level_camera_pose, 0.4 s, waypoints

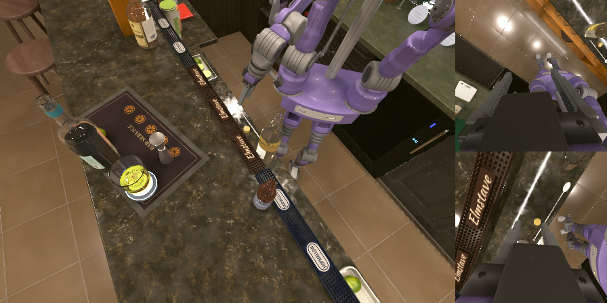R 75 660 574, -22 97 1, 62 14 78, 42. L 589 339 369, 0 100 0, -96 0 29, 80. Camera 1734, 2 89 46, 100 -2 0
R519665393478597501562514578042 L647585342500600500404500529080

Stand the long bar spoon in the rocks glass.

R526671400496600500584503554039
